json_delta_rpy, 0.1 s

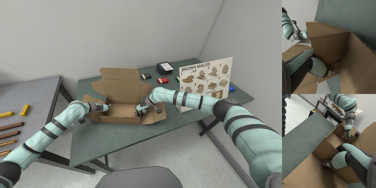R 458 -43 20, -13 2 -99, 14 99 0, 0, tips 14 35 104, 17 44 105, 3 44 106. L 540 176 40, 72 -1 -69, 7 100 6, 0, tips 12 -33 104, 18 -41 105, 1 -42 104. Base. Head -5 42. Camera 125 -8 592, 67 -7 -74, -9 -100 1

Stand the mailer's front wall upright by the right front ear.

{"right": {"grip": 0.01, "thumb": {"thumb_x": -0.9, "thumb_y": -0.4, "thumb_z": 1.3}}, "left": {"position": {"x": 0.3, "y": -0.3, "z": 0.6}, "rotation": {"roll": 0.1, "pitch": -2.4, "yaw": 0.7}, "grip": 0.01}}
